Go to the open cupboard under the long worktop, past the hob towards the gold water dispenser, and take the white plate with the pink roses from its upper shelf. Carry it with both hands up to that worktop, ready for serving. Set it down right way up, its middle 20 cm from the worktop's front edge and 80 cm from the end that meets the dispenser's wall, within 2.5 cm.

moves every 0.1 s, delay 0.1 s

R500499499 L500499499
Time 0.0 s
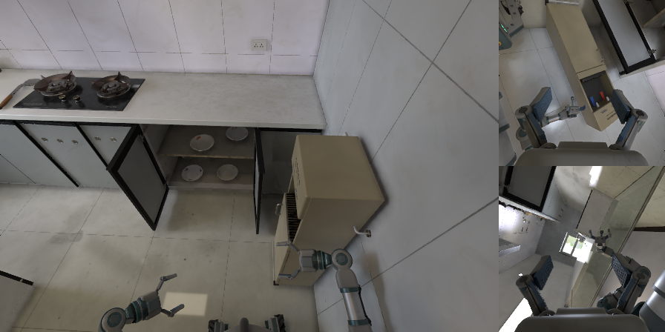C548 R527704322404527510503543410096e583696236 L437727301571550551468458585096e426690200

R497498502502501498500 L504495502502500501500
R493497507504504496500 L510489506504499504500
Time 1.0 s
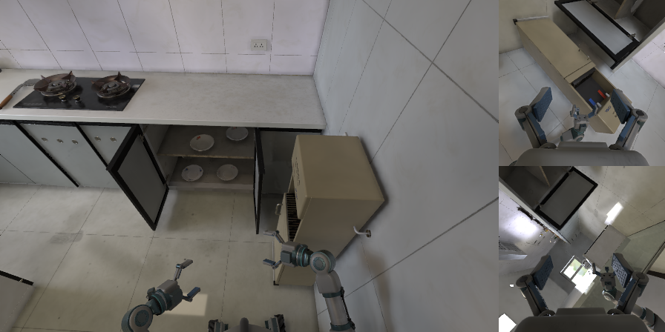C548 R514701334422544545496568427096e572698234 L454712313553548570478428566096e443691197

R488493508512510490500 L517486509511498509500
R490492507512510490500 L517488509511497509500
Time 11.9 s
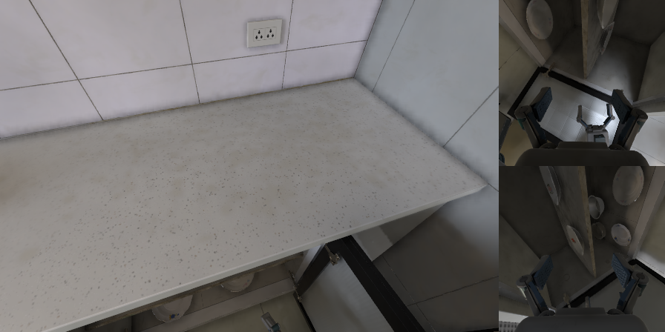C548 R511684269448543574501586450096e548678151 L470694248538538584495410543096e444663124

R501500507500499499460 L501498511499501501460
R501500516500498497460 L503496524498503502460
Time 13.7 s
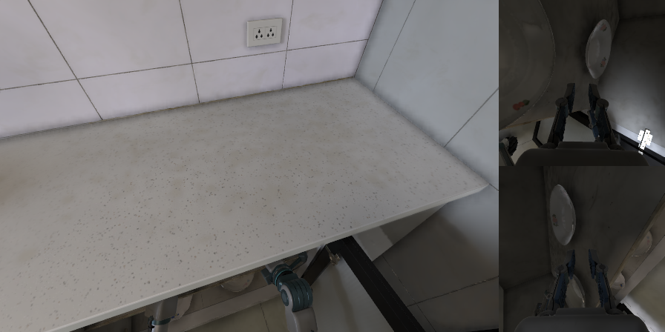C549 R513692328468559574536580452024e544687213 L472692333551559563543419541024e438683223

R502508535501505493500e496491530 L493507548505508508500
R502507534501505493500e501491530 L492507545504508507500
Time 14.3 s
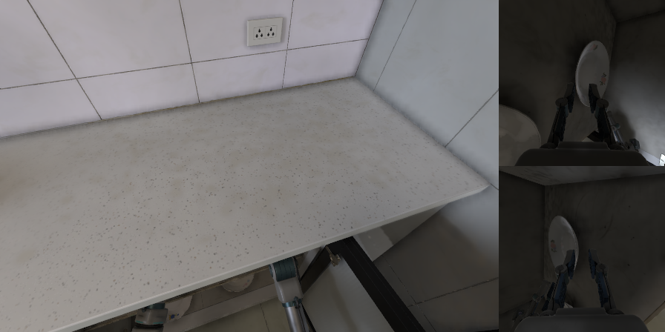C549 R514696345481561577541576450024e545682227 L469696355552561559558423528024e436669243

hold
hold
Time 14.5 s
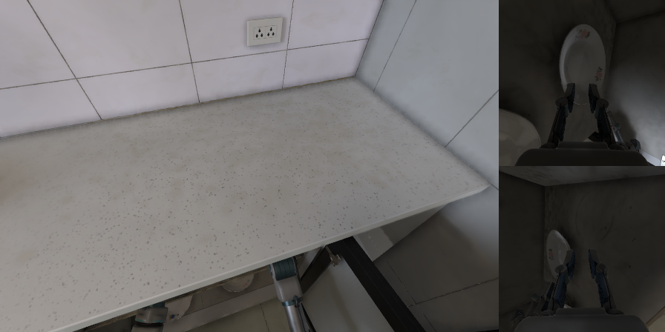C549 R514696345481561577541576450024e545682227 L469696355552561560558423528024e436669243

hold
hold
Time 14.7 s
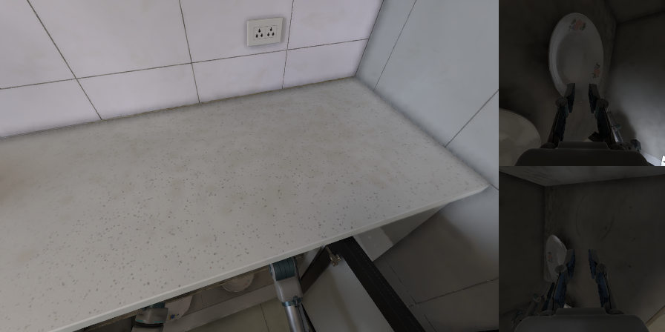C549 R514696345481561577541576450024e545682227 L469696355552561560558423528024e436669243

hold
R491498503500496500500 L489494499
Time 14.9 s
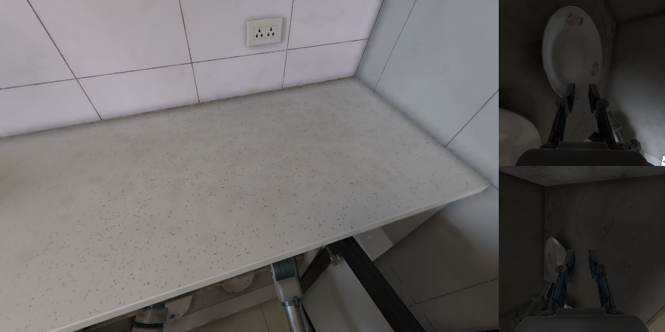C549 R514696345481561577541576450024e545682227 L469696355552561560558423528024e436669243

R480498507500491501500 L476491499
R471497510500486501500 L462493499499499499500
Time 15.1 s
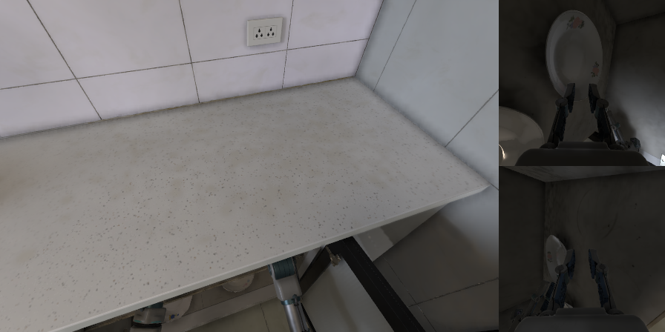C549 R510696347476561576544577453024e545681230 L464694355552561560558423528024e433669242

R467498511499484501500 L455498497497498498500
R472497510499487501500 L460502497496499498500
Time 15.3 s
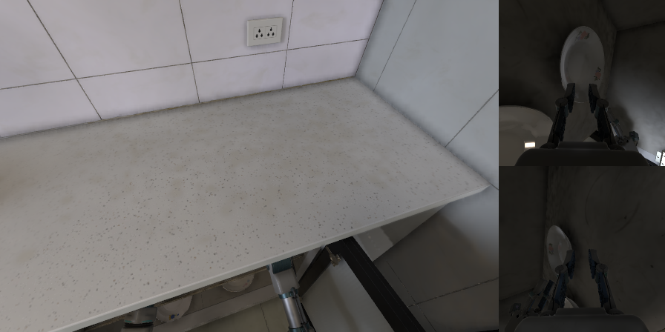C549 R503696349467561572549576458024e546679235 L454694355552562559556423531024e429668242

R481497507500490501500 L472504497496500498500
R490498503500494501500 L486501498
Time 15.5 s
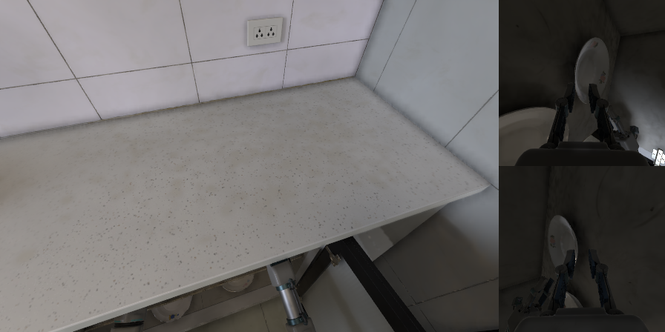C549 R498696351462561569551576461024e546676238 L448696354553562557555423533024e426666243

L496499499
hold
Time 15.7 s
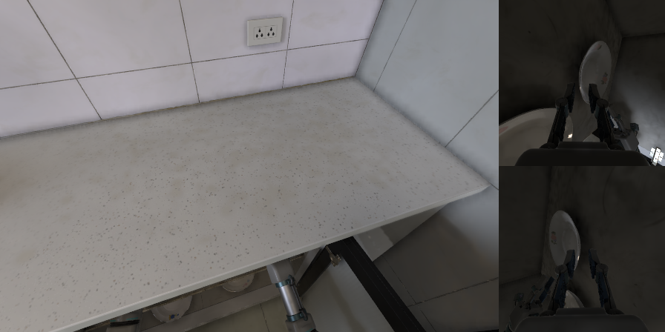C549 R498696351460561569552577462024e546676239 L447696354553563557555423533024e425666243

L501498499
hold
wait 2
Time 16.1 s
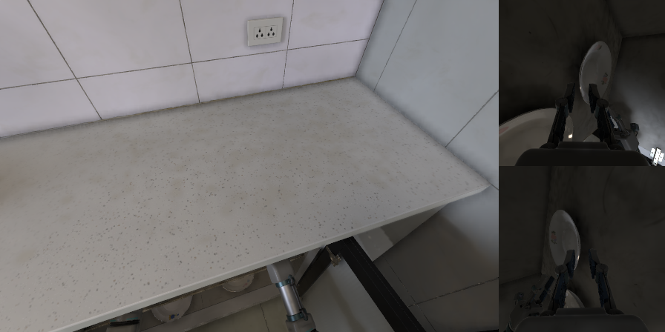C549 R498696351460561569552577462024e546676239 L447696354553563557555423533024e425666243

hold
L501497499
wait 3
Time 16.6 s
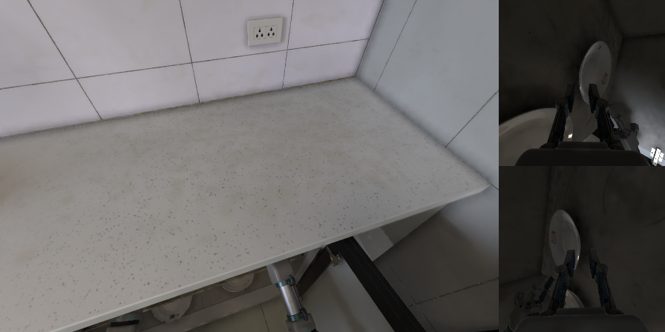C549 R498696351460561569552577462024e546676239 L447696354553563557555423533024e425666243

R496501506 L506504501
R492505513 L511511504500499500500
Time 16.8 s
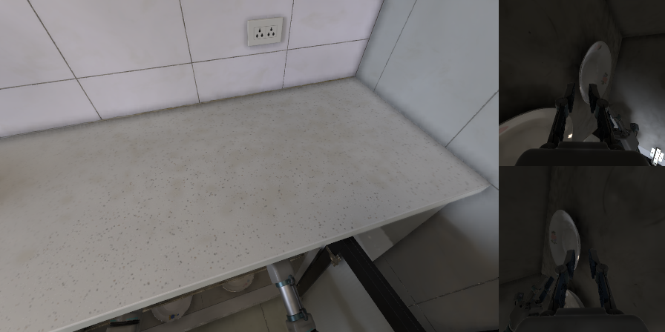C549 R497696352460561569552577462024e546675240 L448697355553563557555423533024e426666244

R491507516 L513514507
R492509514 L513512509
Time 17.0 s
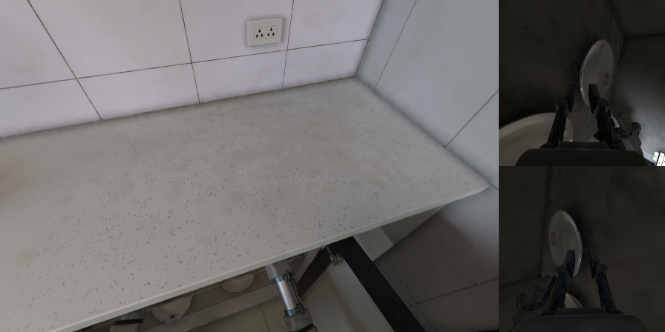C549 R495699356460561568552577462024e544673243 L451700356553563557554423534024e428665245

R493508512 L511509509
R494507510 L509507507
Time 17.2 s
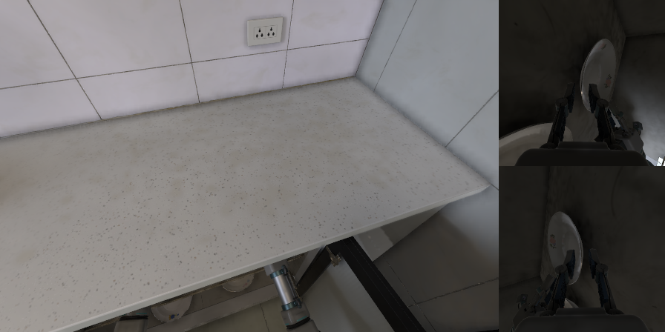C549 R493701359460561568552577462024e543670246 L453703358553563557554423534024e430664247

R495506508 L507506506
R496505506 L506505506
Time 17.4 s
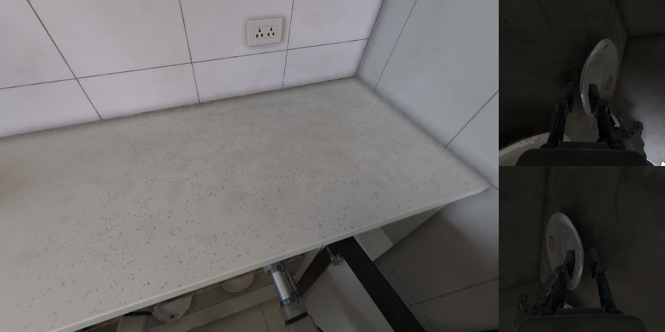C549 R492703361460561568552577462024e542668248 L454705360553563557554423534024e432662249

R498501503 L504502503
R500499500
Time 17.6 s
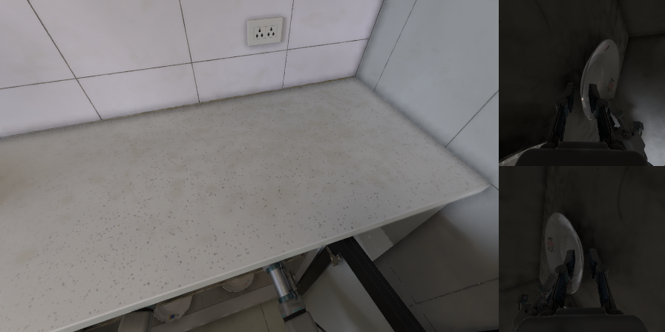C549 R491704362460561568552577462024e541667249 L455706361553563557554423534024e433661250

hold
R501497499500500500476 L501497498500500500476
L501498498
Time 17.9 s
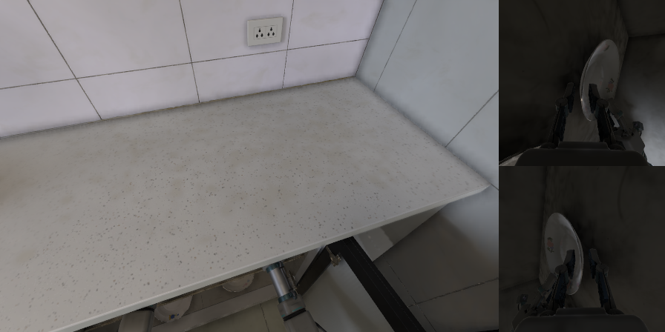C549 R491704362460561568552577462024e541667249 L455706361553563557554423534024e433661250

hold
hold
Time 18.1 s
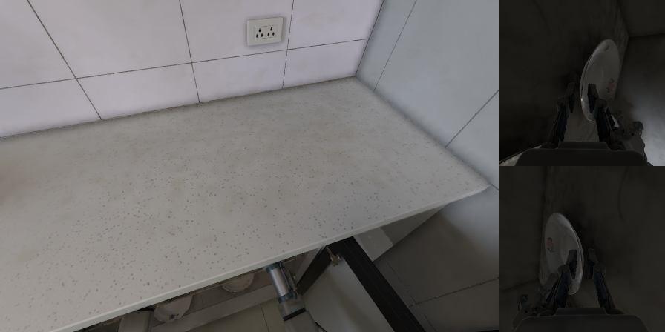C549 R491703362460561568552577462006e541667249 L456706361553563557554423534007e433661250

R501499499
hold
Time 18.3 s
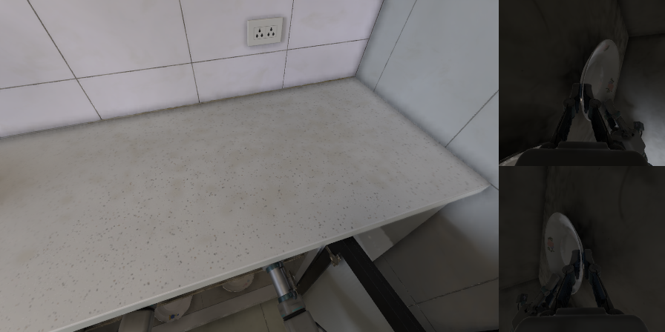C549 R491704362460561568553576463006e541667249 L456706361553563557555424534005e433660251

hold
hold
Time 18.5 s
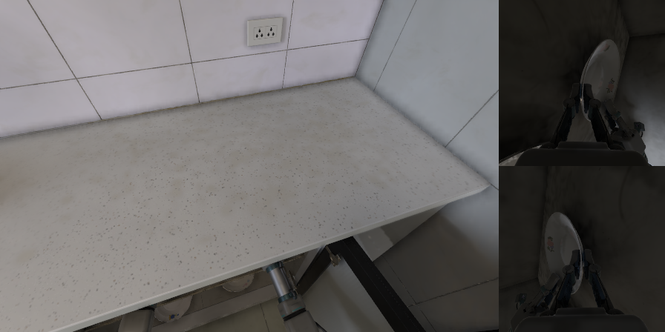C549 R491704362460561568553576463006e541667249 L456706361552563557555424534005e433660251

R502490497 L501489495
R503482494 L502481492
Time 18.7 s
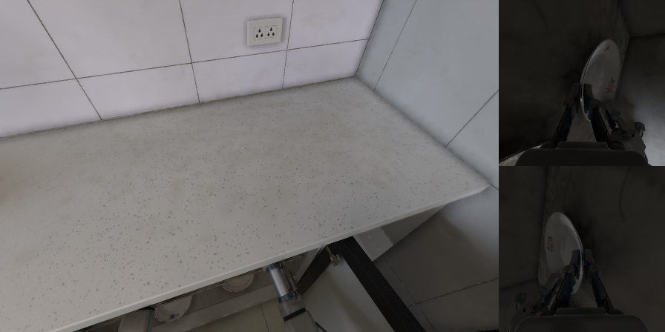C549 R491703362460561568553576463006e542667249 L456706361552564557555424535005e432661250

R505476489 L505475486502499499500
R508477481500501502500 L507477478
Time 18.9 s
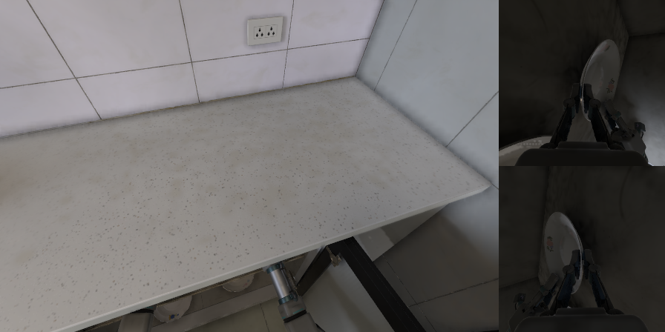C549 R491699360460561568553576463005e542669246 L456701359551564557555424535005e432664246

R511482470500500502500e512519479 L511482466501498498500
R514486462499499502500e516522473 L515487457501498498500
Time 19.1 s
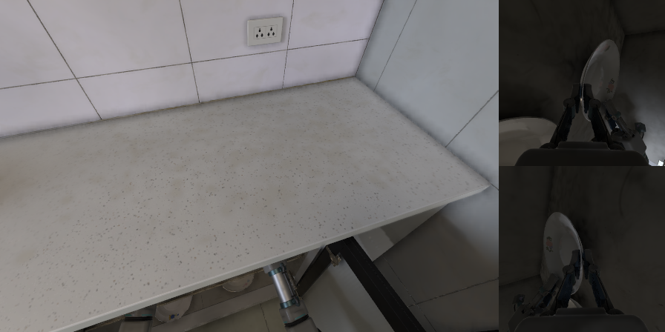C549 R493695355460561568554576464005e545674241 L458697354550564558555425535005e431670240

R517490456499498502500 L517491451501498498500
R517494454500498503500 L518494449501498498500
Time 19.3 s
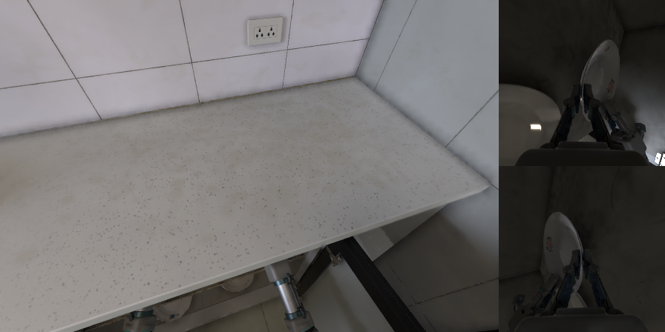C549 R496693346458562567555576464005e549679234 L461695344549564560554425537005e431677231

R517496454499498502500 L518497449501498498500
R517497454499498502500 L519498449501498497500
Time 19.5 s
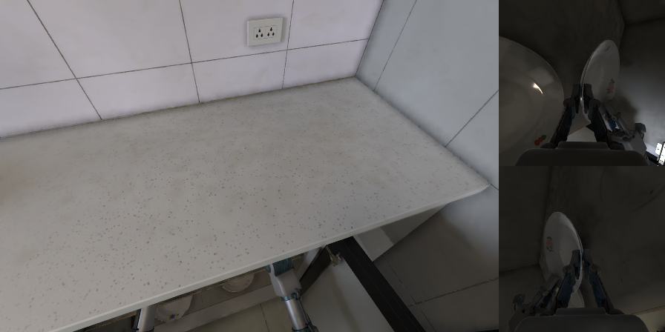C549 R500693336456561566555576466005e552684226 L464694333547564561554425538005e432682221

R516498454499498502500 L519498449501498498500
R516499453499498502500 L519499448501498498500
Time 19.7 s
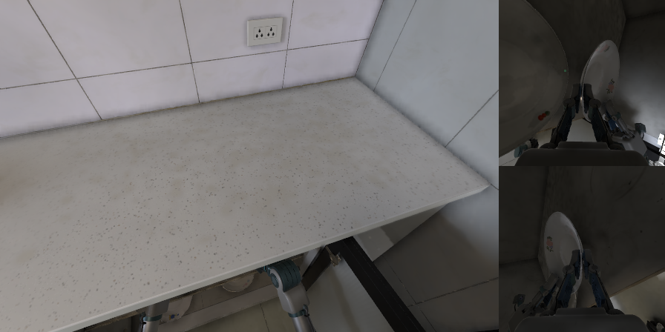C549 R504693326455561565556576467005e556687218 L468694323545564562552424539005e434686211

R515499453499497502500 L518499448500498498500
R515500453499497502500 L518501449500498498500
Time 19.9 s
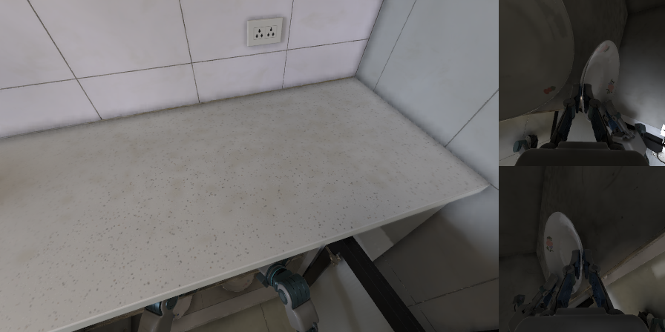C549 R507693316453561563557576469005e561689209 L471694312543564564551425541005e436689201

R515501453499498502500 L518501449501499498500
R515502453499498502500 L518502449501499497500
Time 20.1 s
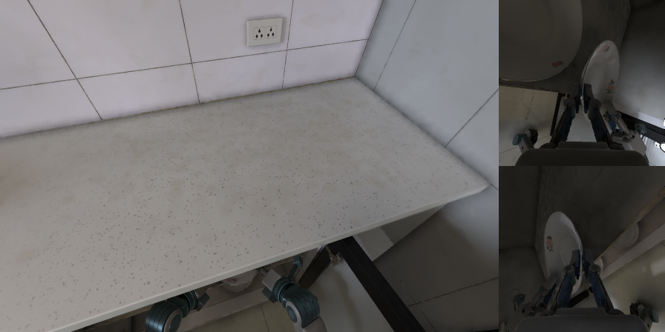C549 R510693306451561562558576470005e565691200 L474695301542564564550425543005e438691190

R514503453499498502500e524499458 L518503449501498497500
R514504453499498502500e525496457 L518504450501498498500
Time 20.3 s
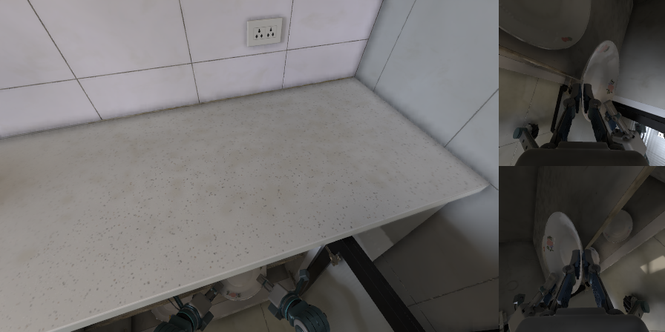C549 R514694296450561561559576472005e570690191 L478696290540564565549425544005e442690179

R513505453499498502500e523492454 L517505450501498498500
R513506452499497502500e522489453 L517506450501498498500
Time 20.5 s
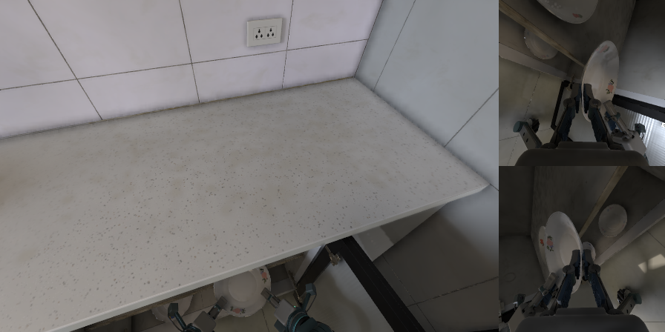C549 R517696286449561560559576473005e576689181 L481697279538564566548425545005e445688166

R513507452499497502500e524485452 L517506449501498498500
R513508452499497502500 L517507450501498498500
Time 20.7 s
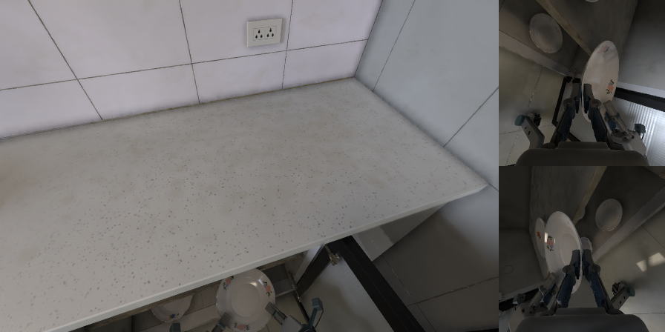C549 R520697276447562558560576474005e581686171 L484699268537564567547425546005e448684154

R513507453500497502500 L517507451501498497500
R511507454499497502500 L516508452501498497500
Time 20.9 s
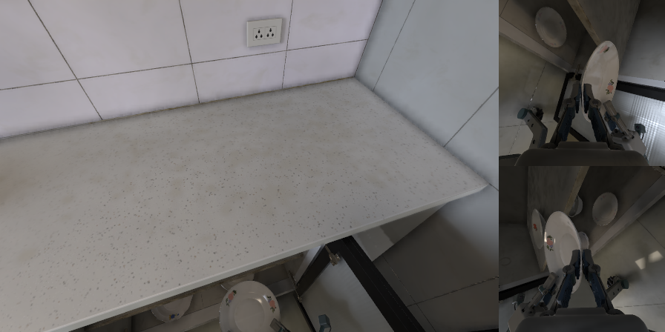C549 R523699266446561557560576476005e587680161 L487700258535564568546425547005e451677141

R509506461499498502500 L513507460
R506504471499499502500 L510504471501499498500
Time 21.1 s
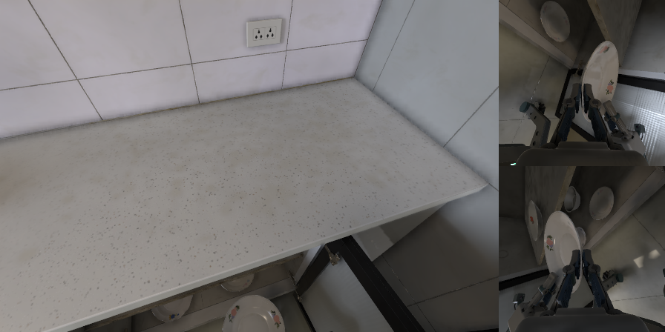C549 R526701257445562556561576477005e591675153 L490702248534564569545425548005e452670131

R502502485499499502500 L506502485
hold
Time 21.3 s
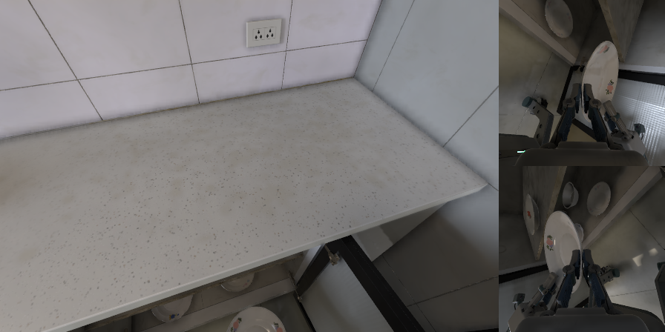C548 R527703252444562555561576477005e593672150 L492703242533564569545425548005e454666127

hold
hold
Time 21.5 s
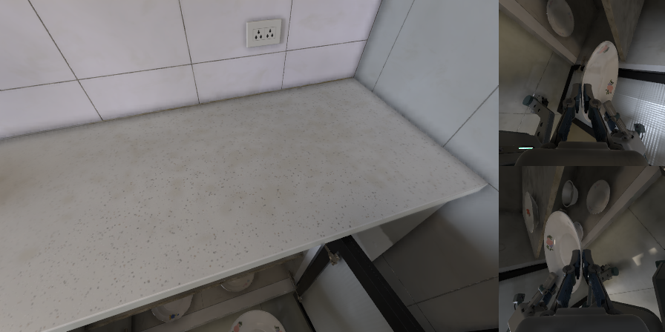C549 R527703252444562555561576477005e593672150 L492703242533564569545425549005e454666127

R498497499 L501498501
R498495499500500502500 L501496501
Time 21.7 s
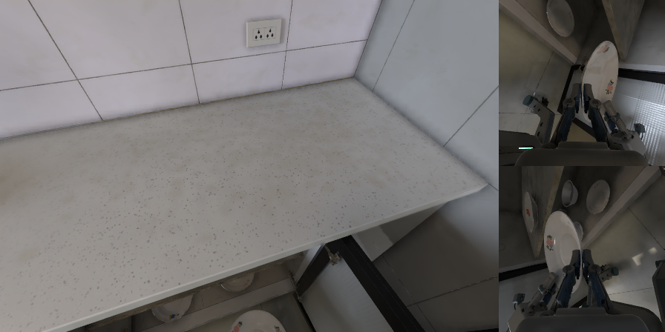C548 R527703252444562555561576477005e593672150 L492703242533564569545425549005e454666127

R497492500e501497501 L501493501e496499502
R497489500500500502500e501493502 L501489502e498495501
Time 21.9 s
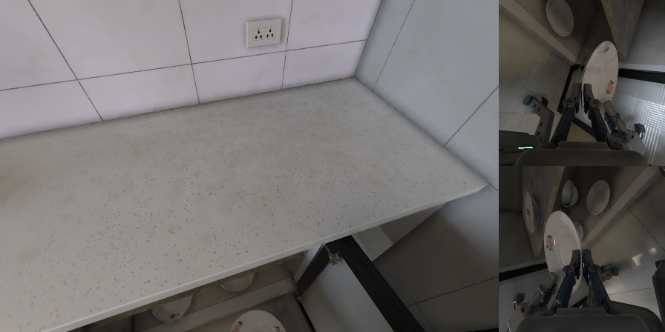C549 R527702253444562555561576478005e593672151 L492703243533564569545425548005e454666128

R498485499e501490502 L501485501e500493501
R498482499500500502500e501489501 L501483501502501497500e500491501
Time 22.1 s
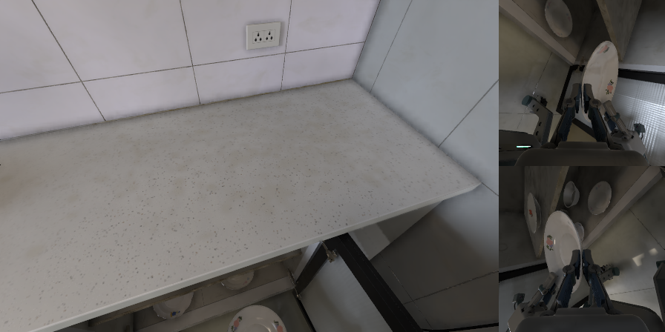C548 R527704257444561556561576478005e593674155 L491704247533564570545425548005e454669132

R498479500e500487502 L501480501e501489501
R497476499500500502500e501485502 L501476501e501487501
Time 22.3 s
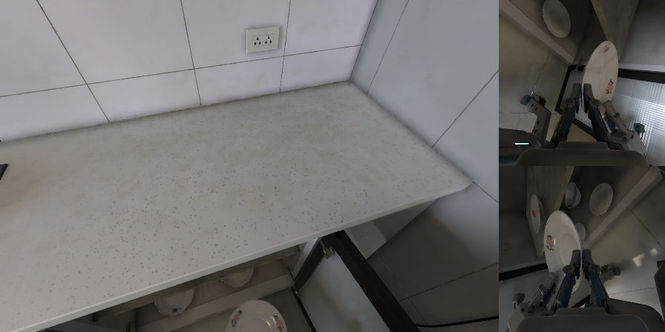C549 R527704262444561556561576478005e592676160 L491705252534563570545424547005e455671136

R498473499e502484502 L501474500501500498500e502486501
R498473499e501484502 L501474500e502486501
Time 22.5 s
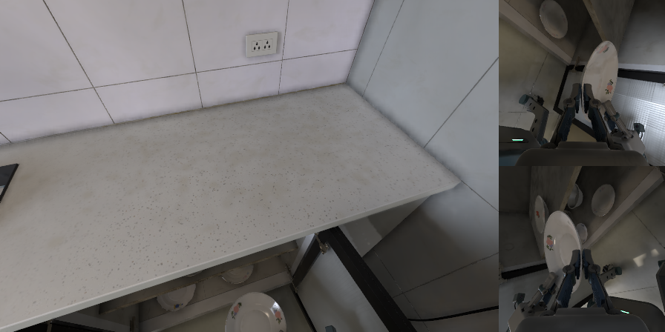C548 R526705268444561556561576479005e592679166 L491706258533563570545424547005e456673142

R498475499e500484502 L501476501e501487502
R498478499e500483501 L501478501e500487502
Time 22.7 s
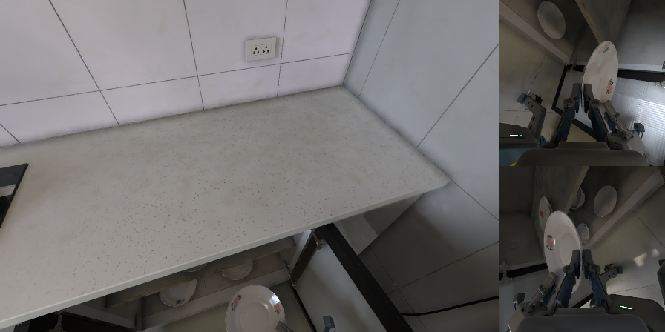C548 R526705273444561556561576479005e592681171 L490706264534563570545424547005e456676147

R498479499e501483501 L501479500e500486501
R498479499e501483501 L501479500e500486501
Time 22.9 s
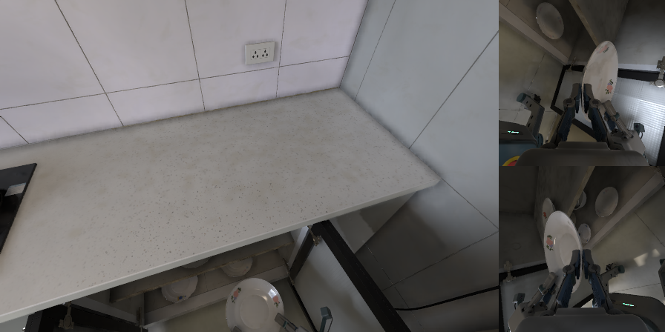C548 R526706279444561556561576479005e592683177 L490707269533563570545424547005e457678153

R498478499e501483501 L501479500e499486501
R498478499e500482501 L501479500e499486501
